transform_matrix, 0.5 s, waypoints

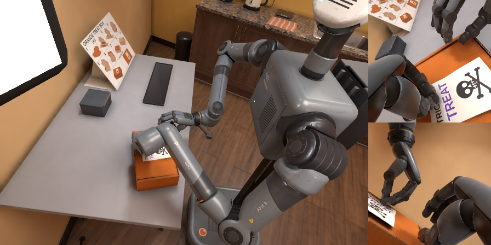R 447 -66 113, 76 24 -61, 58 19 79, 18, tips 17 30 123, 25 64 125, 6 64 125, -14 64 121. L 507 38 94, 1 0 -100, -45 89 0, 0, tips 14 -46 121, 24 -48 123, 6 -51 124, -13 -52 121. Base. Camera 400 525 804, -4 -69 -73, -99 -7 12
right matrix: -0.308 0.578 0.755 0.447 0.951 0.189 0.243 -0.066 -0.002 0.794 -0.609 0.113; gripper: 0.018; thumb: 0.017 0.030 0.123; index: 0.025 0.064 0.125; middle: 0.006 0.064 0.125; ring: -0.014 0.064 0.121
left matrix: -0.891 -0.454 0.009 0.507 -0.454 0.891 0.002 0.038 -0.009 -0.003 -1.000 0.094; gripper: 0.000; thumb: 0.014 -0.046 0.121; index: 0.024 -0.048 0.123; middle: 0.006 -0.051 0.124; ring: -0.013 -0.052 0.121
base: 0.000 0.000 0.000

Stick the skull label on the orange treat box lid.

right matrix: -0.306 0.580 0.755 0.452 0.952 0.189 0.241 -0.067 -0.003 0.793 -0.610 0.096; thumb: 0.017 0.031 0.123; index: 0.025 0.064 0.124
left matrix: -0.890 -0.456 0.002 0.510 -0.456 0.890 0.004 0.042 -0.004 0.003 -1.000 0.087; thumb: 0.021 -0.074 0.105; index: 0.023 -0.032 0.114; middle: 0.006 -0.041 0.119; ring: -0.013 -0.052 0.120
